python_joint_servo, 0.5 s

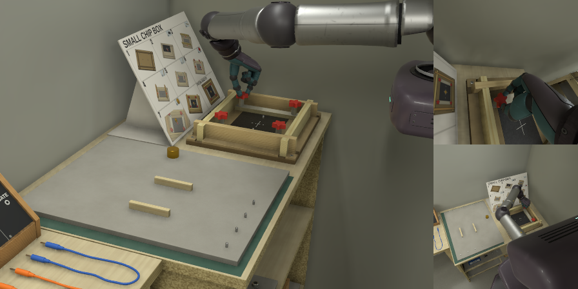R joints -3 96 -79 49 49 76 93, 585 -330 77, 1 -1 -100, -65 -76 0, 6, tips 9 35 122, 16 66 126, 7 45 62, -10 43 56, -22 42 51. Torso joints 846. Base. Camera 133 1230 630, 29 -86 -41, -94 -34 4
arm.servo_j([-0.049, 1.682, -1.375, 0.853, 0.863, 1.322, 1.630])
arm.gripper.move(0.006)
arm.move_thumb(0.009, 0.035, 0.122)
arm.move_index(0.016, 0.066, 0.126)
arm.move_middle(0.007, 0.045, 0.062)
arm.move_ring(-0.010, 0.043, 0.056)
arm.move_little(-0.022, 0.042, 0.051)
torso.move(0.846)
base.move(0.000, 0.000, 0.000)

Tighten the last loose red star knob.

arm.servo_j([-0.059, 1.678, -1.366, 0.874, 0.859, 1.292, 1.590])
arm.gripper.move(0.000)
arm.move_thumb(0.018, 0.043, 0.121)
arm.move_index(0.017, 0.054, 0.123)
arm.move_ring(-0.011, 0.042, 0.056)
